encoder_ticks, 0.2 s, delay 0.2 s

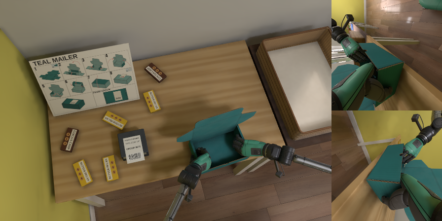R joints 84 24 -96 85 65 -24 -43, 593 84 843, 68 12 -72, -18 98 -1, 14, tips 16 39 124, 21 69 125, 4 66 125, -12 65 122, -27 68 109. L joints 35 73 -39 110 76 -41 -75, 537 298 844, 65 23 -73, -9 97 23, 9, tips 16 -35 124, 20 -58 126, 4 -58 124, -13 -53 121, -27 -55 109. Torso joints 227. Base. Camera 252 442 2121, 37 -2 -93, -5 -100 0
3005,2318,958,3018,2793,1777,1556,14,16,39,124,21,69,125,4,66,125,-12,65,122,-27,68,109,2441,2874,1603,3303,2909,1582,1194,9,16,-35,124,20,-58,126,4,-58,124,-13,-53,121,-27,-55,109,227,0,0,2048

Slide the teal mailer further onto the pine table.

3014,2261,952,2910,2923,1794,1430,0,18,63,113,21,58,122,4,60,123,-12,62,121,-27,66,109,2479,2808,1608,3206,2951,1561,1128,0,18,-62,113,20,-46,121,4,-53,122,-12,-51,120,-27,-55,109,227,0,0,2048
